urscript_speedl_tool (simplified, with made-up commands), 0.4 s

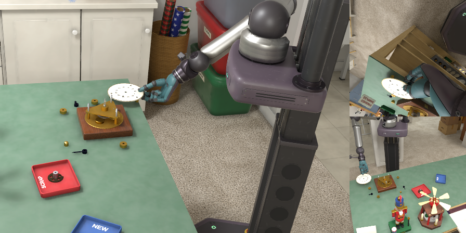R -21 949 1641, -97 6 -23, 6 100 1, 0, tips 15 44 124, 23 54 125, 6 54 125, -10 40 63, -21 40 57. Base. Camera 977, 6 54 84, 99 -11 0

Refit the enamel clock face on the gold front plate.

speedl(in_tool([-0.087, -0.182, 0.040, -0.01, 0.02, 0.00]), a=5)
rq_move(255)
set_thumb([0.000, 0.000, 0.000])
set_index([0.000, 0.000, 0.000])
set_middle([0.000, 0.000, 0.000])
set_ring([0.000, 0.000, -0.006])
set_little([-0.001, 0.000, -0.004])
set_base([0.000, 0.000, 0.000])
